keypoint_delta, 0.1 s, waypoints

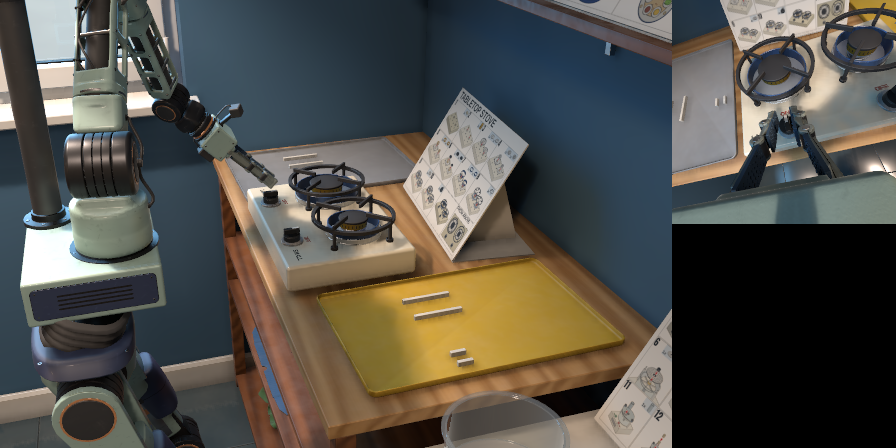R -168 700 1670, 68 71 20, 28 0 -96, 22. Base. Camera 1667, 0 44 90, 100 1 0

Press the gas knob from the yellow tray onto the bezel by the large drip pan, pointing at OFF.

R498456512494514512490514429 B500500500
